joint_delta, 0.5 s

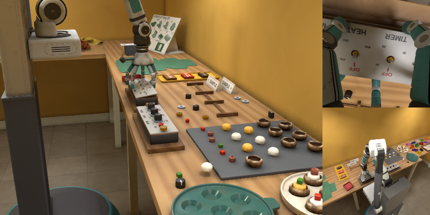R joints -6 34 128 -8 20 -28, 452 31 68, -1 -5 -100, 75 66 -4, 126, tips 0 -85 147, 74 -24 147, 54 74 145, -21 28 146, -74 -20 147. Torso joints 771. Base. Camera 86 -1639 528, 25 91 -32, 96 -27 -1

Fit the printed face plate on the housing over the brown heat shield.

R504497505522494480533t500481492i523493492m506509493r461554493l474488491 B500500500
